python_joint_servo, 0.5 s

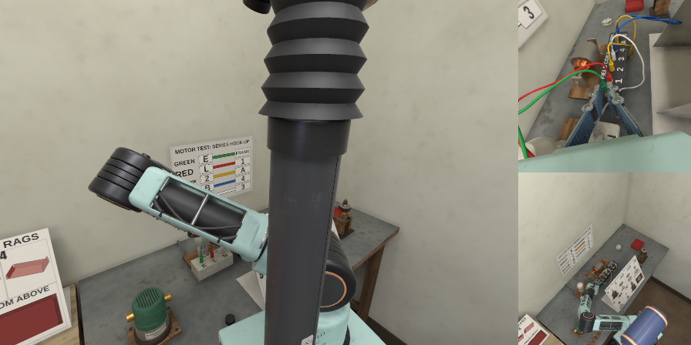R joints -59 64 -50 116 -40 13 129, 547 -58 100, 42 -67 -61, -85 -53 0, 11. Torso joints 407. Base. Camera -214 242 671, 84 -43 -34, -45 -89 2
arm.servo_j([-1.034, 1.123, -0.868, 2.029, -0.702, 0.234, 2.258])
arm.gripper.move(0.011)
torso.move(0.407)
base.move(0.000, 0.000, 0.000)

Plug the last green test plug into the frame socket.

arm.servo_j([-1.035, 1.153, -0.864, 2.021, -0.692, 0.221, 2.271])
arm.gripper.move(0.000)
